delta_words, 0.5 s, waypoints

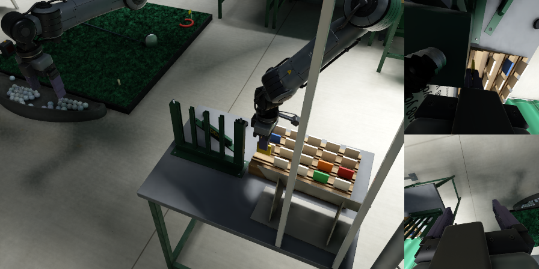R -512 665 858, 0 100 0, -90 0 43, 94. L 157 884 791, 0 100 0, 47 0 88, 5. Base. Camera 1022, -4 72 69, 100 6 0

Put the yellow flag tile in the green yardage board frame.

R right 0 L left 12 up 143 near 1 ccw 1 close 4 B500500500
